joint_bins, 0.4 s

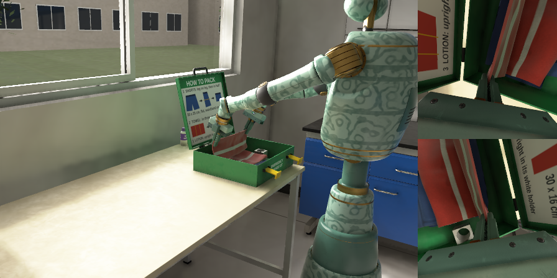R joints 55 18 -62 50 77 -64 -47, 614 -154 156, 34 25 -91, 94 -5 34, 3. L joints 62 4 -71 33 70 -64 -44, 630 116 147, 34 -7 -94, -94 4 -35, 3. Torso joints 522. Base. Camera -403 1665 684, 55 -79 -27, -82 -57 3

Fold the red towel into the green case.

119 136 126 148 123 126 143 0 122 136 126 146 124 123 140 0 128 128 128 128
